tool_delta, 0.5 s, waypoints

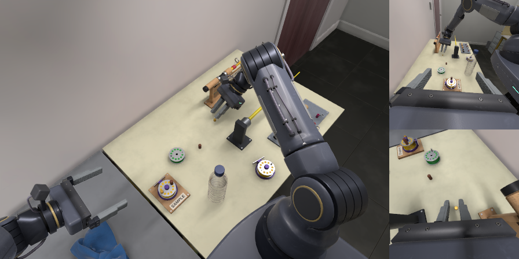R 68 827 653, -58 75 -31, -46 1 89, 22. L -227 604 246, 70 35 62, 67 -2 -74, 110. Base. Camera 882, -2 82 57, 100 2 0

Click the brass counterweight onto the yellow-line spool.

R475502526497502503500 L500500500500500500500 B500500500
